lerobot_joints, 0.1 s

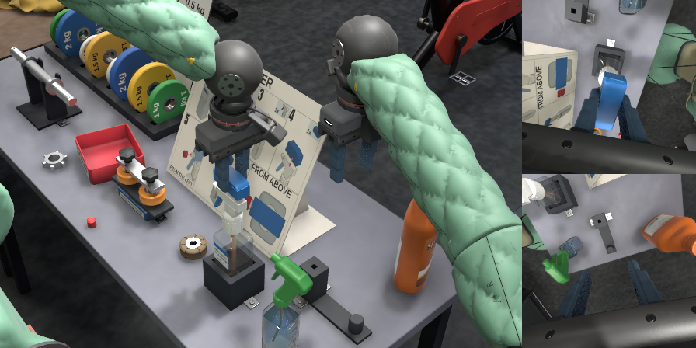R joints 126 54 -96 114 -61 103 -16, 620 -252 331, 0 0 -100, 98 -22 0, 50. L joints 166 2 -138 116 -13 56 129, 524 -86 270, -1 2 -100, -99 16 1, 25. Torso joints 487. Camera -117 -721 1028, 57 51 -64, 67 -74 1
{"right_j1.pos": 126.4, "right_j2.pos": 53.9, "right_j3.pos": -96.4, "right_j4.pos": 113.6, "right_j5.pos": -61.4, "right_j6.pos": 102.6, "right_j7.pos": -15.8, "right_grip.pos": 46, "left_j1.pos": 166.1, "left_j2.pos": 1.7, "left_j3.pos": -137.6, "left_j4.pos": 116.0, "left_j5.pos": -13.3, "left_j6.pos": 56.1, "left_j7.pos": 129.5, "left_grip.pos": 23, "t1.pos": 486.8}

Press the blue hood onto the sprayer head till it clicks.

{"right_j1.pos": 126.3, "right_j2.pos": 53.9, "right_j3.pos": -96.4, "right_j4.pos": 113.6, "right_j5.pos": -61.4, "right_j6.pos": 102.6, "right_j7.pos": -15.8, "right_grip.pos": 46, "left_j1.pos": 165.5, "left_j2.pos": 1.8, "left_j3.pos": -137.1, "left_j4.pos": 116.3, "left_j5.pos": -15.0, "left_j6.pos": 55.7, "left_j7.pos": 130.9, "left_grip.pos": 0, "t1.pos": 486.9}
